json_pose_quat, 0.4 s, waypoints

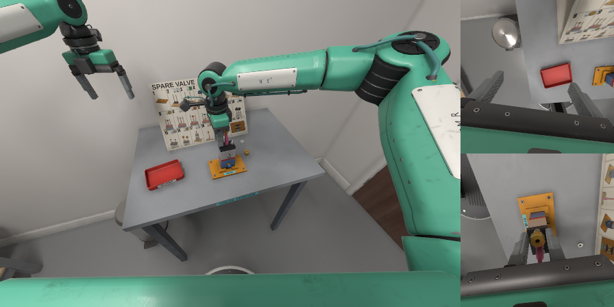R 556 35 164, 0 -1 -100, 95 30 0, 29. L 625 378 302, 0 0 -100, 0 -100 0, 110. Camera 136 1 530, 69 -1 -72, -1 -100 0
{"right": {"position": [0.556, 0.035, 0.164], "rotation": [0.001, 0.593, 0.806, -0.003], "gripper": 0.029}, "left": {"position": [0.625, 0.378, 0.302], "rotation": [0.001, 1.000, 0.001, -0.001], "gripper": 0.110}}

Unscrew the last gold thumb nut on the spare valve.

{"right": {"position": [0.560, 0.035, 0.164], "rotation": [0.002, 0.892, 0.452, 0.000]}, "left": {"position": [0.626, 0.377, 0.302], "rotation": [0.000, 1.000, 0.000, -0.001]}}
